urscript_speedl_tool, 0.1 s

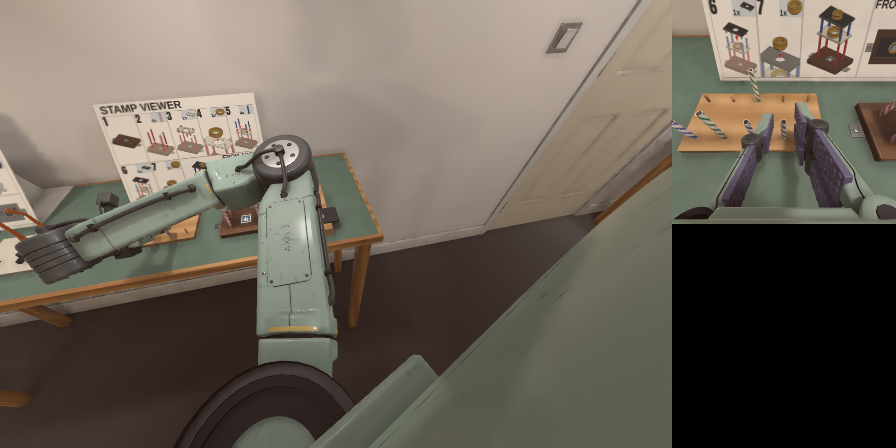R -457 438 403, -17 58 79, 98 0 21, 24. Base. Camera 515, 0 74 68, 100 0 0

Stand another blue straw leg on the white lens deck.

speedl(in_tool([-0.034, -0.005, 0.049, 0.00, 0.00, 0.00]), a=5)
rq_move(204)
set_base([0.000, 0.000, 0.00])
